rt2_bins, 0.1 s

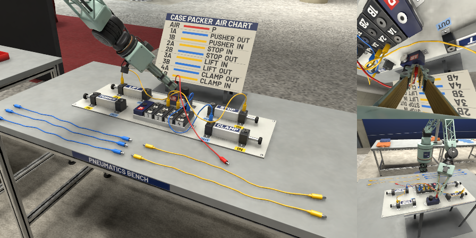R 1142 -249 97, 54 -45 -71, 64 77 0, 12. Camera 128 -725 567, 80 34 -49, 41 -91 3

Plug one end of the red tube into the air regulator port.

0 128 128 126 128 128 128 255
